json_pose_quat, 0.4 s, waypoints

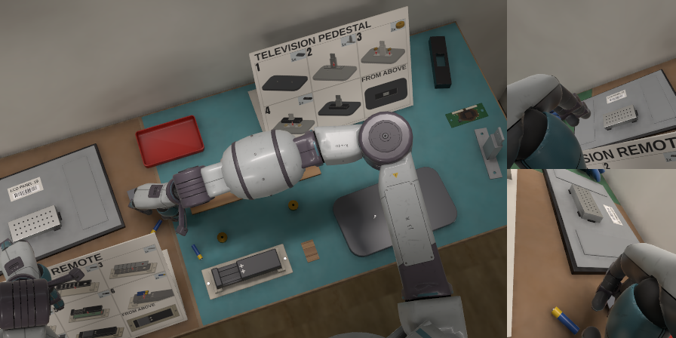R 817 37 34, 1 0 -100, 81 59 1, 12, tips 24 35 134, 26 80 136, 9 54 93. L 741 330 336, 0 0 -100, -100 0 0, 119, tips 21 14 152, 30 -130 154, 6 -130 154. Base. Camera 156 164 1757, 32 -21 -92, -61 -79 -3
{"right": {"position": [0.817, 0.037, 0.034], "rotation": [0.002, 0.454, 0.891, 0.002], "gripper": 0.012, "thumb": [0.024, 0.035, 0.134], "index": [0.026, 0.080, 0.136], "middle": [0.009, 0.054, 0.093]}, "left": {"position": [0.741, 0.330, 0.336], "rotation": [0.000, 0.707, -0.707, 0.000], "gripper": 0.119, "thumb": [0.021, 0.014, 0.152], "index": [0.030, -0.130, 0.154], "middle": [0.006, -0.130, 0.154]}, "base": [0.000, 0.000, 0.000]}

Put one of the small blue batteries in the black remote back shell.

{"right": {"position": [0.802, 0.056, 0.018], "thumb": [0.024, 0.035, 0.133], "index": [0.026, 0.081, 0.136], "middle": [0.008, 0.054, 0.093]}}
